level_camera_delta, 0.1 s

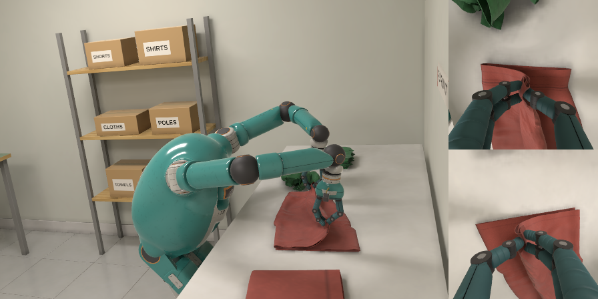R 268 707 1491, -14 99 5, -93 -15 33, 0, tips 0 -7 142, 12 8 145, -12 8 145. L 292 741 1916, -19 98 7, 92 20 -33, 0, tips 0 7 142, 12 -9 145, -12 -8 145. Base. Camera 809, -3 27 96, 99 11 0

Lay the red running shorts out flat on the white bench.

R510517496500500502500t500519489i500483492m500483492 L506508498500500502500t500481489i500517492m500516492 B500500500
